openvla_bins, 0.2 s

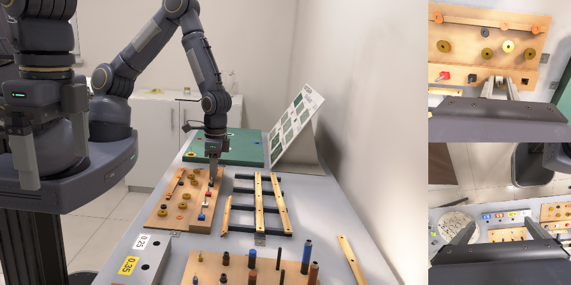R -223 29 444, -4 95 31, 13 -31 94, 110. L -2 96 965, -4 95 31, 11 -31 94, 26. Base. Camera 430, 4 -95 -31

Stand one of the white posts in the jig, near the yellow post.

128 128 128 128 128 128 255 128 128 128 128 128 128 0 128 128 128
